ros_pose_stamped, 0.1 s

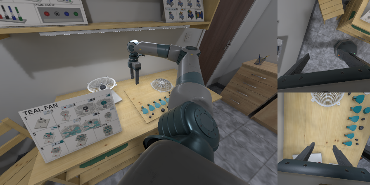R 502 -596 187, 0 0 -100, -88 47 0, 81. L 378 532 386, 0 0 -100, 0 -100 0, 128. Base. Head -56 40. Camera 101 -71 607, 43 -63 -64, -83 -56 0
right_pose: {position: {x: 0.5017, y: -0.5963, z: 0.1874}, orientation: {x: 0.515, y: -0.857, z: 0.000, w: 0.001}}
right_gripper: {position: 0.0809}
left_pose: {position: {x: 0.3778, y: 0.5315, z: 0.3861}, orientation: {x: 1.000, y: 0.000, z: -0.001, w: 0.001}}
left_gripper: {position: 0.1280}
base: {forward: 0.0000, left: 0.0000, turn_left: 0.000}
head: {pan: -0.971, tilt: 0.699}

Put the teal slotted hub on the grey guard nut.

right_pose: {position: {x: 0.4338, y: -0.6413, z: 0.1724}, orientation: {x: 0.520, y: -0.854, z: 0.001, w: 0.005}}
left_pose: {position: {x: 0.3780, y: 0.5316, z: 0.3861}, orientation: {x: 1.000, y: 0.000, z: -0.001, w: 0.001}}
base: {forward: 0.0000, left: -0.0001, turn_left: 0.000}
